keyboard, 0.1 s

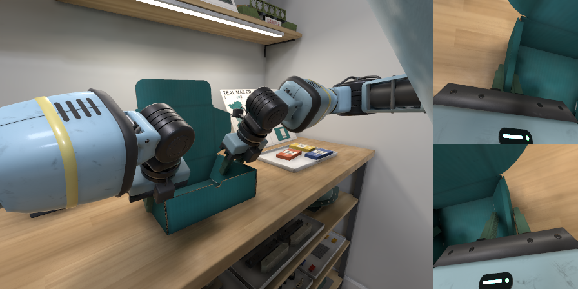R 33 216 526, -36 84 40, 79 5 60, 34. L -143 242 391, -30 86 42, 81 0 59, 9. Base. Camera 1086, 0 26 96, 100 1 0

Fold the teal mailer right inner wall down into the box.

R> f5 x1 L> x4
